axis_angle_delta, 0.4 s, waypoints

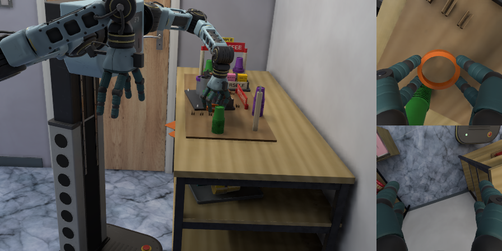R 320 -411 308, 0 0 -100, 0 100 0, 112, tips 19 -66 131, 19 66 131, -19 66 131, -19 -66 131. L 359 284 83, -10 6 -99, 57 82 -1, 48, tips 19 31 131, 19 -33 131, -19 -34 131, -19 32 131. Base. Camera 750 -1176 619, -30 87 -39, 94 35 6

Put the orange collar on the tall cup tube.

right position: -0.1 0.0 0.1; thumb: 0.0 0.0 0.0; index: 0.0 0.0 0.0; middle: 0.0 0.0 0.0; ring: 0.0 0.0 0.0
left position: -5.3 15.6 5.2; rotation: 0.56 0.83 0.00 5.3; gripper: 3.3; thumb: 0.0 -0.8 -0.1; index: 0.0 1.4 -0.3; middle: 0.0 1.4 -0.2; ring: 0.0 -1.4 -0.3
base: 0.0 0.0 0.0
